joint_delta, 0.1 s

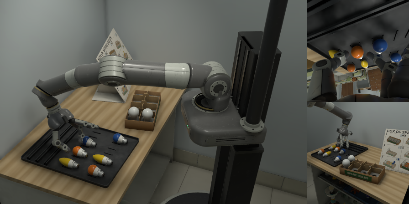R joints -5 76 -41 61 15 101 73, 636 -114 60, -37 24 -90, -75 -65 14, 50, tips 0 -37 176, 30 125 157, 0 36 178, -30 125 157. Torso joints 810. Base. Camera 455 1196 1160, -11 -82 -56, -99 12 3

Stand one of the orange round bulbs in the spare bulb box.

R488513489513528483497501t500500500i500500500m500500500r500500500 B500500500
